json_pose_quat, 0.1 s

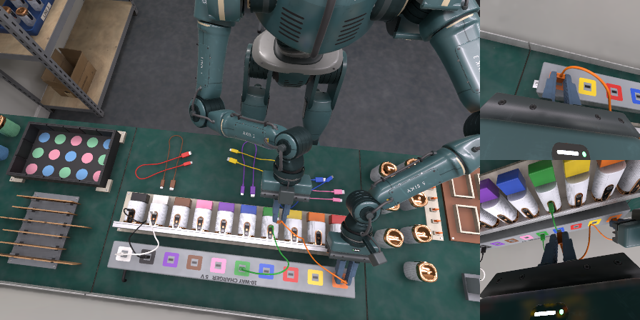R 518 -39 162, 64 0 -77, 1 100 0, 11. L 646 138 97, 78 -1 -63, -1 -100 0, 15. Base. Camera 616 -124 825, -34 -4 -94, -10 99 -1
{"right": {"position": [0.518, -0.039, 0.162], "rotation": [0.339, 0.006, 0.941, 0.000], "gripper": 0.011}, "left": {"position": [0.646, 0.138, 0.097], "rotation": [0.004, 0.903, -0.005, 0.430], "gripper": 0.015}, "base": [0.000, 0.000, 0.000]}

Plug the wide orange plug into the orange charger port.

{"right": {"gripper": 0.000}, "left": {"rotation": [0.003, 0.903, -0.006, 0.429], "gripper": 0.034}}
